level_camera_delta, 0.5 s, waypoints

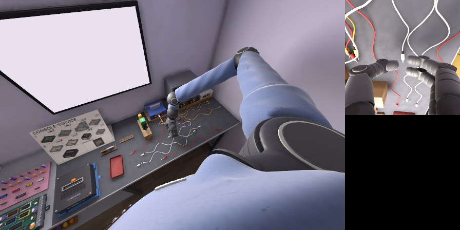R -20 861 486, -8 100 -5, 47 0 -88, 16, tips 0 -20 159, 15 19 160, -15 19 160. Base. Head -29 52. Camera 927, 0 79 62, 100 0 0

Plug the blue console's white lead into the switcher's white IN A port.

R500559498500488502499t500500500i500500500m500500500 B500500500
